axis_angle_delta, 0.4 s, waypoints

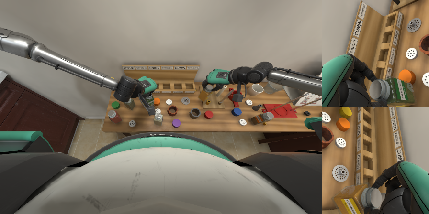R 410 -255 968, 20 -12 -97, 50 87 -1, 20, tips 14 23 124, 17 71 126, 6 45 63, -10 42 56, -22 42 51. L 366 65 972, 20 20 -96, -72 69 0, 19, tips 16 -23 124, 15 -71 125, 6 -44 66, -10 -42 58, -22 -41 53. Base. Head 0 63. Camera 69 1 1432, 44 0 -90, 0 -100 0

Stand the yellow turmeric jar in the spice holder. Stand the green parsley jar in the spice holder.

right position: 7.8 4.4 -0.7; rotation: -0.03 -0.02 -1.00 22.6; gripper: 0.5; thumb: 0.3 2.6 -0.8; index: 0.3 -2.6 -0.9; middle: 0.0 0.0 0.0; ring: 0.0 0.0 0.0; little: 0.0 0.0 0.0
left position: 5.9 -4.1 0.0; rotation: 0.02 0.02 -1.00 26.0; gripper: 0.4; thumb: 0.2 -2.5 -0.8; index: 0.4 2.5 -0.8; middle: 0.0 0.0 -0.2; ring: 0.0 -0.1 -0.2; little: 0.0 -0.1 -0.1
base: 0.0 0.0 0.0
